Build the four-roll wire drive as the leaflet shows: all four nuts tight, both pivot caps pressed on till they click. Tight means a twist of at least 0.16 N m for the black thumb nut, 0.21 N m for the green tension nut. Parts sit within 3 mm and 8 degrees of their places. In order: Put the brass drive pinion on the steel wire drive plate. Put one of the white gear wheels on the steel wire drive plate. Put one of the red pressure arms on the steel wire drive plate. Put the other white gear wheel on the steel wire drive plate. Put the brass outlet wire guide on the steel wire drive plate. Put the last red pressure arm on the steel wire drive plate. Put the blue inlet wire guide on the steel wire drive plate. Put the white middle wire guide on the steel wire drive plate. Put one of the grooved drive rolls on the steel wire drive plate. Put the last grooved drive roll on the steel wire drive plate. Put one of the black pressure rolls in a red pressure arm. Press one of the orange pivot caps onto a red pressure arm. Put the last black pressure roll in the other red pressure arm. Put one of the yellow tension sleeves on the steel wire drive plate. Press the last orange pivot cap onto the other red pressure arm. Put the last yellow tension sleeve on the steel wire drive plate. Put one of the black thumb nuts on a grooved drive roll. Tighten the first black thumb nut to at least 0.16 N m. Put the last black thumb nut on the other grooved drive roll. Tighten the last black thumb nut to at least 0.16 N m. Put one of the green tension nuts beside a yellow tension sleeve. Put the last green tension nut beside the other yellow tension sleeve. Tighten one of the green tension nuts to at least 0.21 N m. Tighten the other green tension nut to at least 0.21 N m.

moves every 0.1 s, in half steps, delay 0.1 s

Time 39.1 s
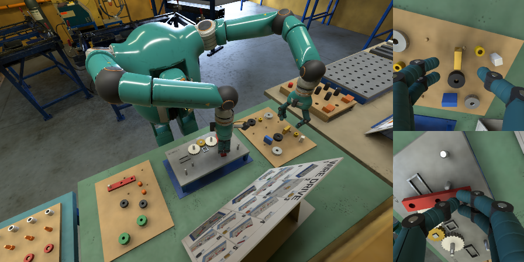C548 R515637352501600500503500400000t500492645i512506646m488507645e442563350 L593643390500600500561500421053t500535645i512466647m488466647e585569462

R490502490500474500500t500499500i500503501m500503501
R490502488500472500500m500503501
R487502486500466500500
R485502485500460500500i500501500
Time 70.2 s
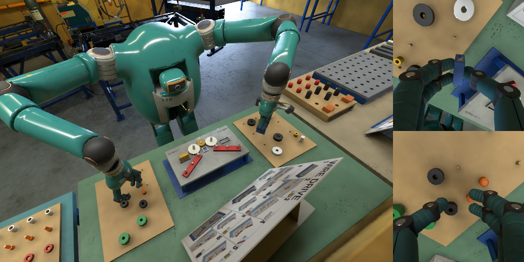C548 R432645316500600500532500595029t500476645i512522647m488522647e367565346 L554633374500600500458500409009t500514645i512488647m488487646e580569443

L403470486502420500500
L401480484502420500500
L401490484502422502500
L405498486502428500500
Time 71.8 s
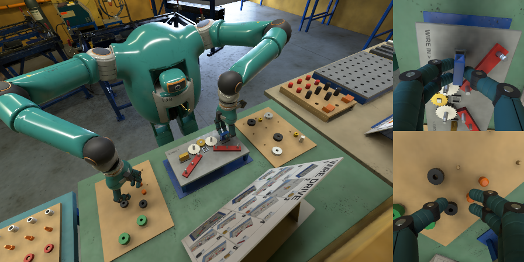C548 R432645316500600500532500595029t500476645i512522647m488522647e367565346 L519636368498600503549503413009t500514645i512488647m488487646e568566422

L500516500
L500516500
L500510500
hold
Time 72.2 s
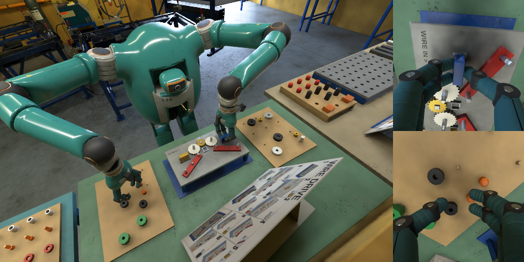C548 R432645316500600500532500595029t500476645i512522647m488522647e367565346 L519639368498600502549503413009t500514645i512488647m488487646e568568422

hold
Lt500491496i500508497m500507497
L500500500t500497499i500503499m500503499
Lt500501500i500499500m500499500
L500496500t500502500i500498500m500498500
L500476500t500503500i500497500m500497500e498480504
L508456500500502500500t500504500i500496500m500496500
L540454502500514500500t500504500i500494500m500495500
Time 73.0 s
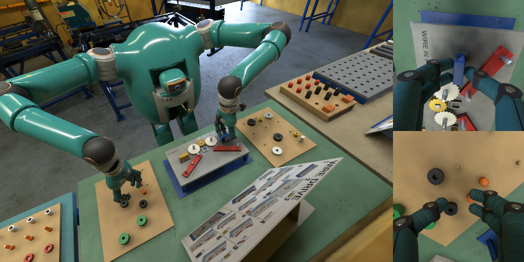C548 R432645316500600500532500595029t500476645i512522647m488522647e367565346 L519637368498600502549503413014t500516645i512486647m488485646e568567422

L576468507500526500500t500503500
L598486508500534502500t500502500
L608498510498538500500
L610508510498540500500
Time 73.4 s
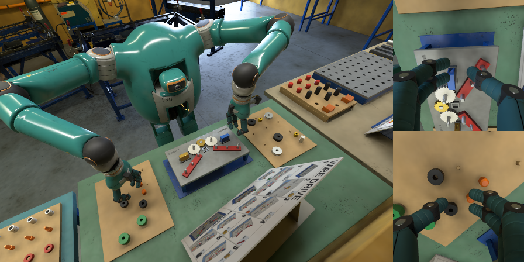C548 R432645316500600500532500595029t500476645i512522647m488522647e367565346 L533630369498600502534503406023t500520645i512480647m488480646e573564430

L606512508498540500500
L606518508500540500500
L606522508500540498500
L606524510498540498500
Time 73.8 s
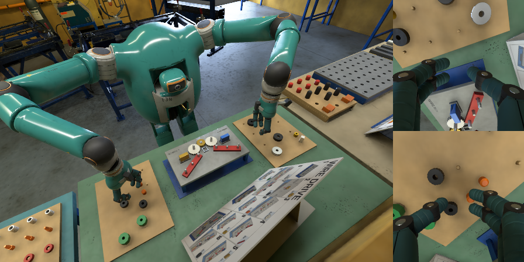C548 R432645316500600500532500595029t500476645i512522647m488522647e367565346 L557632371498600502505502400024t500521645i512480647m488480646e579567441

L606524508498538498500
L606524508498538500500e509510516
L604524508498540500500
L602522508498540498500
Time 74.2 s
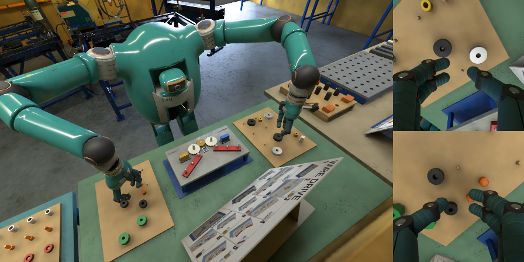C548 R432645316500600500532500595029t500476645i512522647m488522647e367565346 L580638373499600501476501403024t500521645i512480647m488480646e581570446

L598520508498536498500
L578518507500528498500
L554514506500520498500
L526506501500512498500
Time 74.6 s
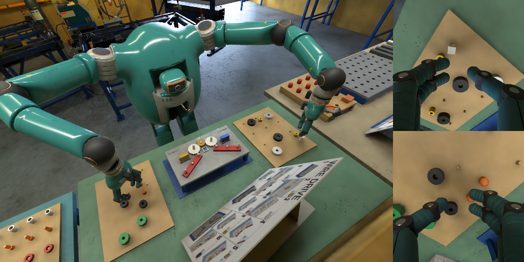C548 R432645316500600500532500595029t500476645i512522647m488522647e367565346 L601642375499600500452500412024t500521645i512480647m488480646e582574445

L508502500
hold
hold
L500516502
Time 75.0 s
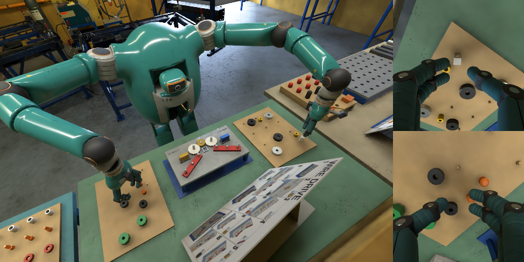C548 R432645316500600500532500595029t500476645i512522647m488522647e367565346 L604643375500600500447500415024t500521645i512480647m488480646e582575445

L500534502498500500500
L498544502
L500542500
L500534500
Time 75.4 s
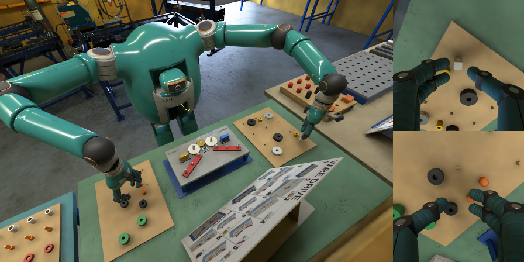C548 R432645316500600500532500595029t500476645i512522647m488522647e367565346 L604649375500600500448500415024t500521645i512480647m488480646e582578445

L500524500
hold
hold
L500500500
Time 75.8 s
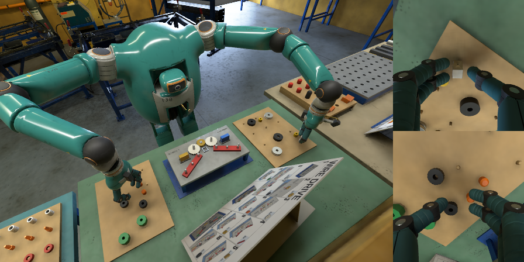C548 R432645316500600500532500595029t500476645i512522647m488522647e367565346 L604654375500600500447500415024t500521645i512480647m488480646e582581444

hold
Lt500496500i500505500m500504500
Lt500495500i500506500m500505500
Lt500495500i500506500
Lt500495500i500506499m500505500
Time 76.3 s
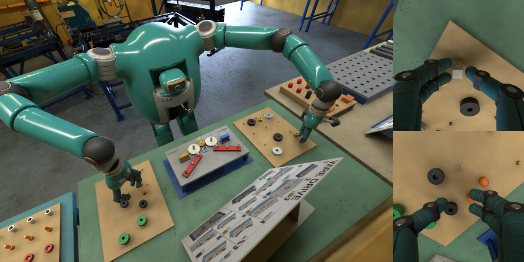C548 R432645316500600500532500595029t500476645i512522647m488522647e367565346 L604654375500600500447500415016t500517645i512484647m488483646e582581444

Lt500495500i500506499m500505500
Lt500495500i500506500m500505500
Lt500499500i500501500m500501500
Lt500496498i500503499m500502499
Lt500495498i500503498m500503499
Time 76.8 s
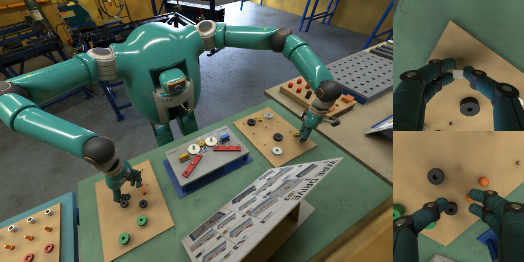C548 R432645316500600500532500595029t500476645i512522647m488522647e367565346 L604654375500600500447500415009t500514646i512488648m488487647e582580444

Lt500494498i500505498m500504499
hold
L500496500m500504498
L500476500
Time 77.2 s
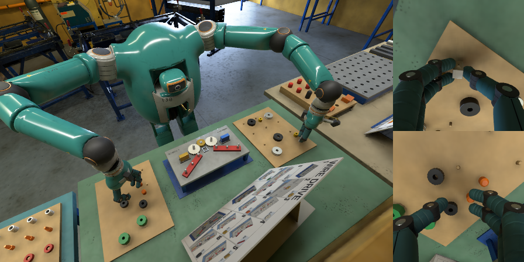C548 R432645316500600500532500595029t500476645i512522647m488522647e367565346 L604654375500600500447500415009t500513646i512488647m488487647e582581444

L496452498500498500500
L472434495500492500500
L444430490500484500500
L419444485500476500500
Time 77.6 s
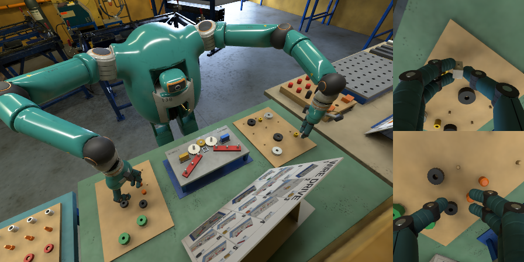C548 R432645316500600500532500595029t500476645i512522647m488522647e367565346 L602645375500600500450500414009t500513646i512488647m488487646e582576446

L401462484502470500500
L395470482502468500500e491474486
L393470480500466502500e487474479
L393472482500466502500
